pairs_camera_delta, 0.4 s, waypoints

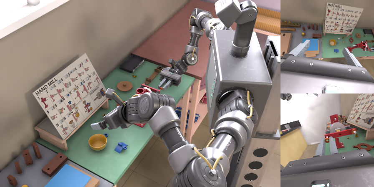R 116 -32 1689, -52 56 -65, -85 -34 39, 15. L -114 83 1115, -55 16 82, 68 -47 56, 110. Base. Camera 1908, 0 -76 -65

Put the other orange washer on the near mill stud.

R: position x=-4 y=+4 z=-4 grip=-8 | L: position x=+0 y=+0 z=+0 | base forward=+0 left=+0 turn_left=+0.0
